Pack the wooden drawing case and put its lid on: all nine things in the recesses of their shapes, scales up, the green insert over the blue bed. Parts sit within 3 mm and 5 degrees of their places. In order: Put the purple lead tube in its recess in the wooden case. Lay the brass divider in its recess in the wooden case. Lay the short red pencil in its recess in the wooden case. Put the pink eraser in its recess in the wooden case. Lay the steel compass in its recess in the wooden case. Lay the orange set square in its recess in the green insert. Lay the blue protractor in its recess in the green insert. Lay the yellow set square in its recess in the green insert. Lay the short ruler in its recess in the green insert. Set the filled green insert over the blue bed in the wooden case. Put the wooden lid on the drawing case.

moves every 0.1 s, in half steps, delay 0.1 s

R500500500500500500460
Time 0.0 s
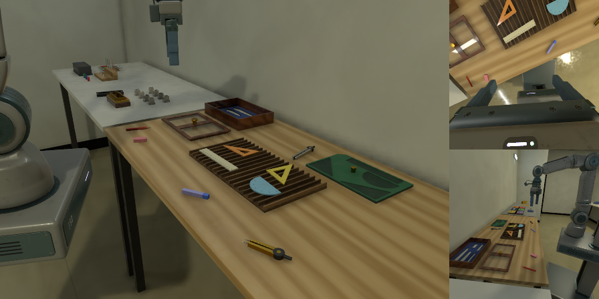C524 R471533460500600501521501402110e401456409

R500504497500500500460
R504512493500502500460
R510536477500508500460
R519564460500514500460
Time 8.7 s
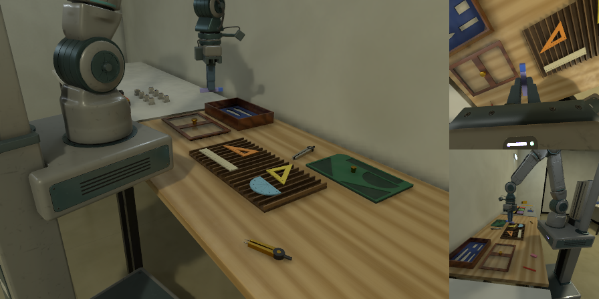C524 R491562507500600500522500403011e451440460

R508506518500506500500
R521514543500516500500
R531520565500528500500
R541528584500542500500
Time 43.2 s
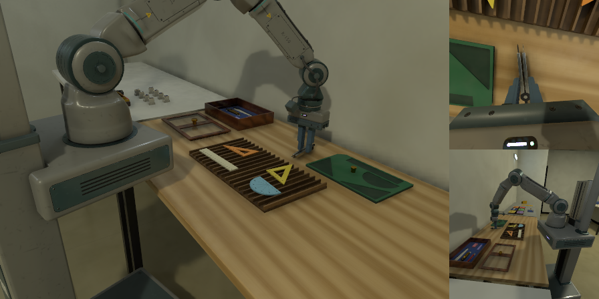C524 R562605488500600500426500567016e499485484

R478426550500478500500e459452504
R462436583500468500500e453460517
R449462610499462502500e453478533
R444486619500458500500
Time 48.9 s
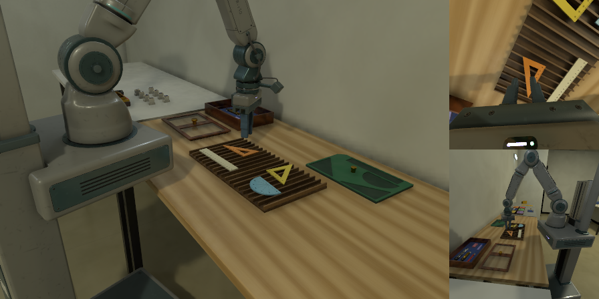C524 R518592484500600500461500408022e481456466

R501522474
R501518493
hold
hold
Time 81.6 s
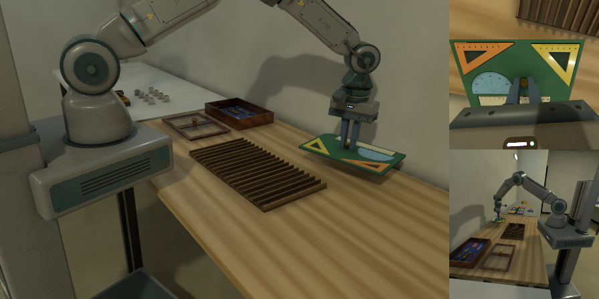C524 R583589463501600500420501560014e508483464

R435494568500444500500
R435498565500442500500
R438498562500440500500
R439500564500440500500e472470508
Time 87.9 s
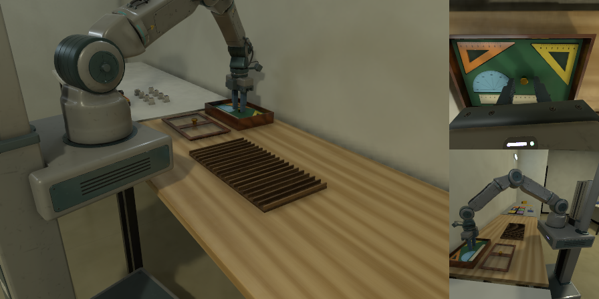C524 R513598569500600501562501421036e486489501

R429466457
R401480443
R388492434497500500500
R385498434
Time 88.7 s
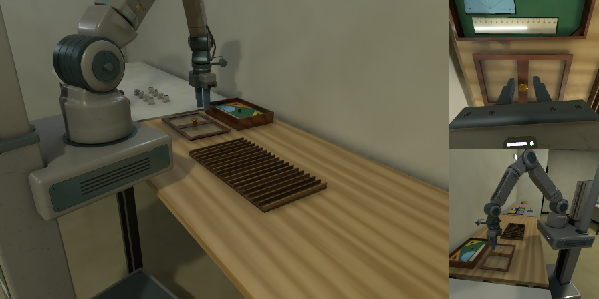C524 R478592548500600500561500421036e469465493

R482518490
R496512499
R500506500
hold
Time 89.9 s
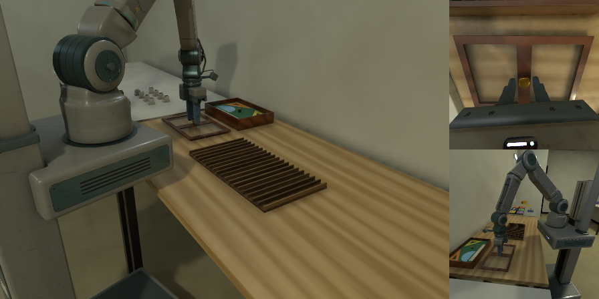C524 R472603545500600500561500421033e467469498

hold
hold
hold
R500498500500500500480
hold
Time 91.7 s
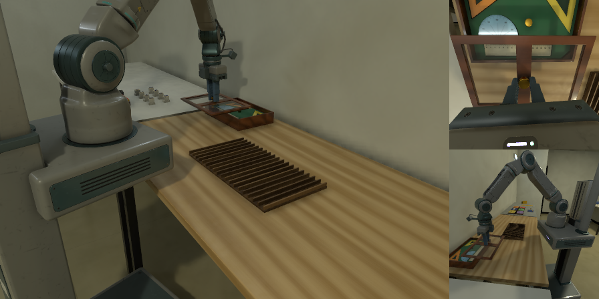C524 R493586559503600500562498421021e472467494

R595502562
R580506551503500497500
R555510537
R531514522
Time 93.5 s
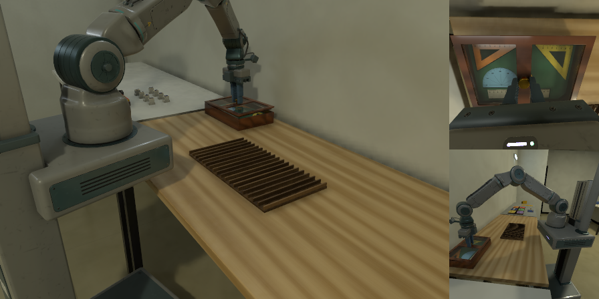C524 R512592572505600499562496422021e482486503

R500510500500500506500
R500510500500500506500
R500506500
hold
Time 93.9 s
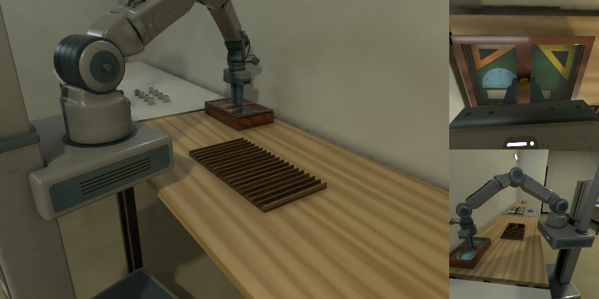C524 R512594572502600499562498422021e484488502

hold
R500502500500500500531
hold
hold
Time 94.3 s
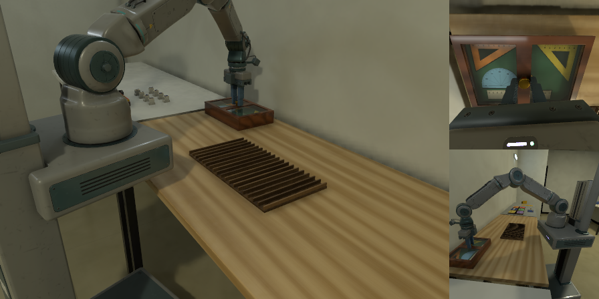C524 R512594572501600499562499422041e484489502

hold
R500496500
R500488500
R500472500
R501454498
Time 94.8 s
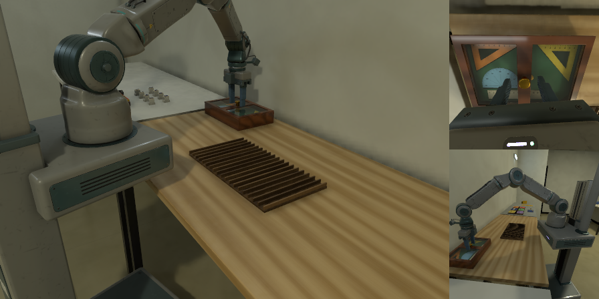C524 R512594572501600499562499422052e484488502

R498428496
R494404489
R483392471
R470400450
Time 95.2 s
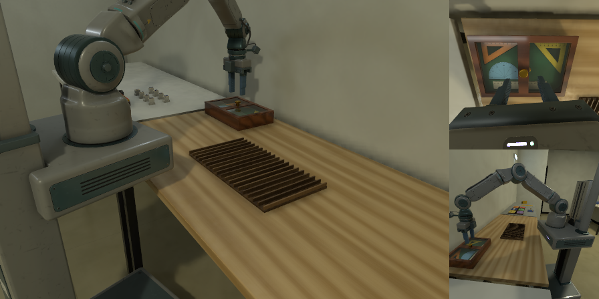C524 R512583572501600499563499422052e481481499

R463422439
R465450443499500502500
R473474458e489462461
R483488474
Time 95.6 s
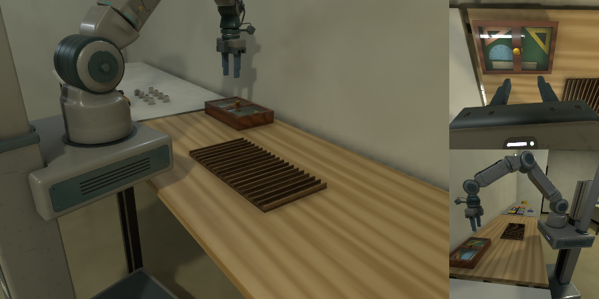C524 R505564561501600500563499422052e475465488

R493494486
hold
hold
hold
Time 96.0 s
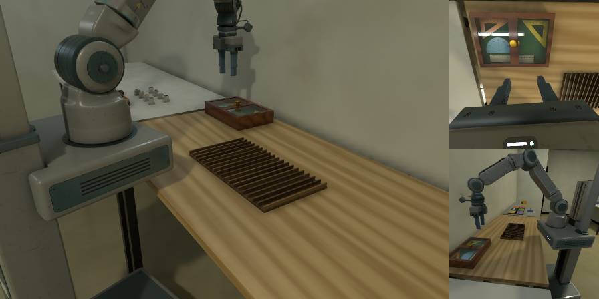C524 R503562557501600499562499422052e475462484

hold
hold
hold
hold
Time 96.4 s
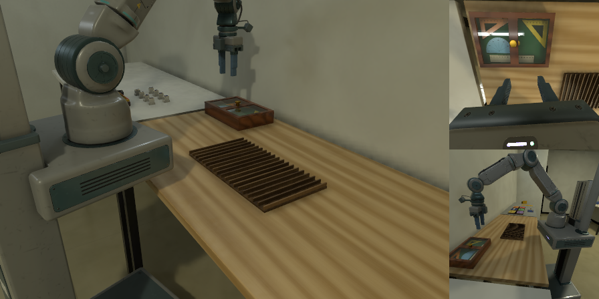C524 R503562557501600499563499422052e475462484

hold
hold
hold
hold
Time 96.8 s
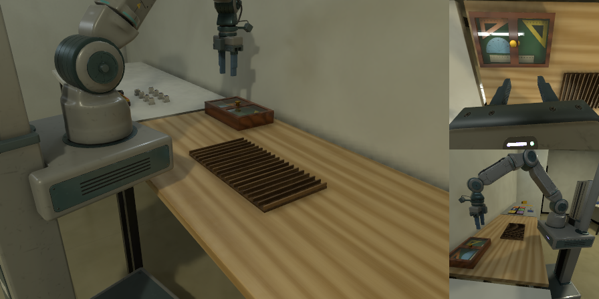C524 R503562557501600499563499422052e475462484

done
